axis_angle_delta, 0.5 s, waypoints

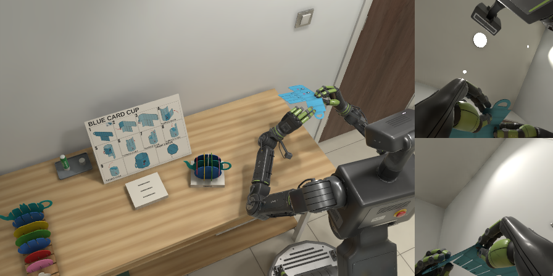R 504 -15 346, 6 99 13, 47 -14 87, 0, tips 15 42 124, 24 52 125, 6 53 124, -10 43 56, -21 42 51. L 447 44 337, 34 -89 30, 48 -11 -87, 6, tips 15 -37 125, 24 -58 126, 6 -58 126, -10 -40 66, -21 -39 60. Base. Camera -552 822 1643, 59 -20 -79, -28 -96 3

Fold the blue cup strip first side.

right position: 0.0 0.0 0.0; thumb: 0.7 3.4 -2.0; index: -0.6 -1.9 -1.0; middle: -0.1 -1.7 -1.0; ring: 0.0 -0.1 0.0; little: 0.0 0.0 0.0
left position: 0.0 0.0 0.0; gripper: 0.0; thumb: 0.3 -2.6 -1.0; index: -0.2 1.4 -0.5; middle: 0.0 1.3 -0.6; ring: 0.0 0.0 -0.3; little: 0.0 0.0 -0.2
base: 0.0 0.0 0.0
